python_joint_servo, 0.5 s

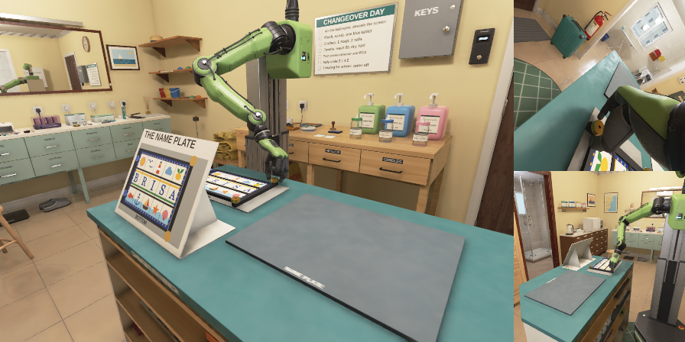R joints -46 62 108 -29 49, 294 -444 36, 2 -26 -97, 100 7 0, 21, tips 15 21 124, 15 72 125, 7 43 74, -10 40 66. Torso joints 873. Base. Camera 870 -1152 367, -65 69 -32, 74 67 -3
arm.servo_j([-0.810, 1.081, 1.891, -0.507, 0.860])
arm.gripper.move(0.021)
arm.move_thumb(0.015, 0.021, 0.124)
arm.move_index(0.015, 0.072, 0.125)
arm.move_middle(0.007, 0.043, 0.074)
arm.move_ring(-0.010, 0.040, 0.066)
torso.move(0.873)
base.move(0.000, 0.000, 0.000)

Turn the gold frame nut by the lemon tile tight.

arm.servo_j([-0.811, 1.092, 1.890, -0.506, 0.872])
arm.move_ring(-0.010, 0.041, 0.066)
